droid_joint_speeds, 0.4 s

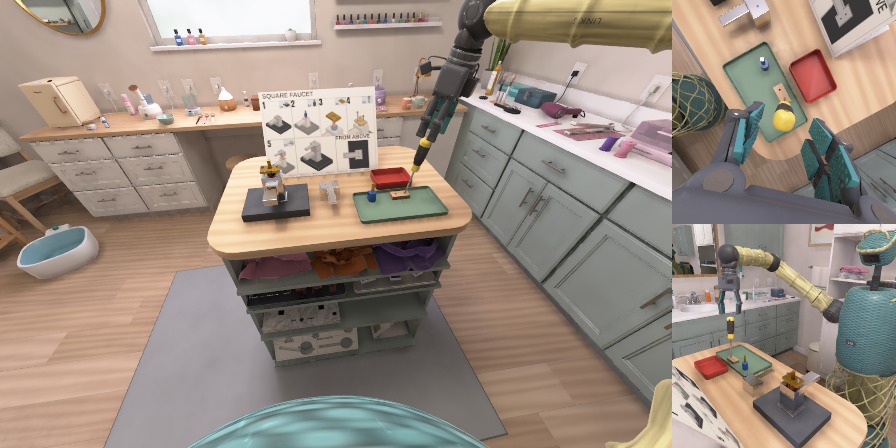R joints 142 45 51 93 126 81 -15, 759 -309 234, 11 15 -98, 77 -64 -1, 60. Torso joints 503. Base. Camera 132 -35 462, 76 -2 -65, -4 -100 -2

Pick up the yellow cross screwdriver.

[-0.09, -0.01, -0.05, 0.10, -0.10, -0.17, 0.10, 0.46, 0.000, 0.000, 0.000, 0.000]
